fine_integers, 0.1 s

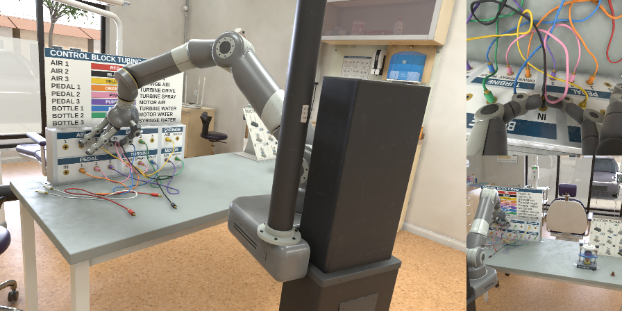R 727 370 981, 39 7 -92, -34 94 -7, 5, tips 0 -16 158, 30 125 157, 0 12 161, -30 125 157. Base. Camera -573 540 1283, 87 -44 -24, -43 -90 10
72740,36965,98072,-4905,26904,15,474,0,-1598,15844,3034,12456,15717,0,1205,16107,-3034,12521,15653,0,0,0

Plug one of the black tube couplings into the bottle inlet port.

74073,37453,98165,-4684,26898,-33,0,0,33,14772,3034,12532,15639,0,-1433,14266,-3034,12890,15273,3,0,0
